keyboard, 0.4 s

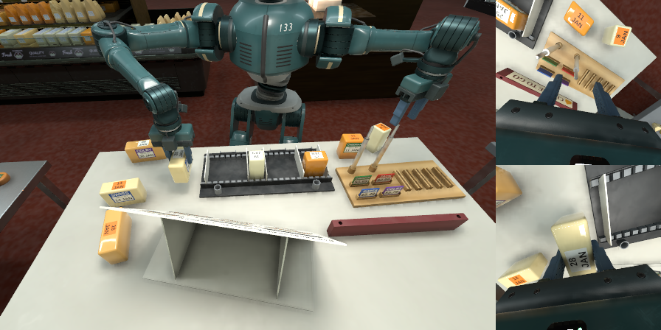R -219 484 484, 0 100 0, 100 0 2, 45. L 427 363 516, 0 100 0, 91 -1 41, 57. Base. Camera 595, -1 73 69, 100 2 0

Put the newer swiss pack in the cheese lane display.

R> d74 r50 w3 q21 x4
